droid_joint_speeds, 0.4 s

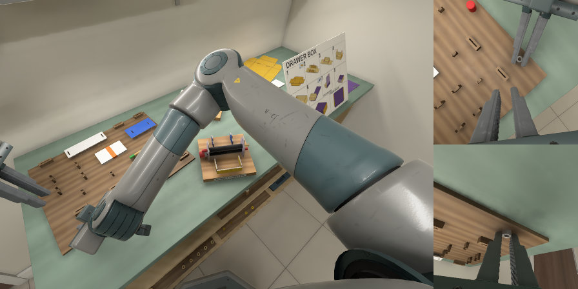R joints 90 -12 -117 117 -154 61 95, 398 287 26, 35 62 -70, -87 49 0, 14. L joints 98 76 -98 126 -80 80 -45, 445 354 123, -2 -21 -98, -100 8 0, 18. Torso joints 654. Base. Camera 130 -16 576, 63 -16 -76, -24 -97 0

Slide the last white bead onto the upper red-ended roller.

[0.08, 0.11, 0.14, 0.13, 0.16, 0.04, 0.04, 0.94, 0.00, 0.00, 0.00, 0.00, 0.00, 0.00, 0.00, 0.86, 0.000, 0.000, 0.000, 0.000]
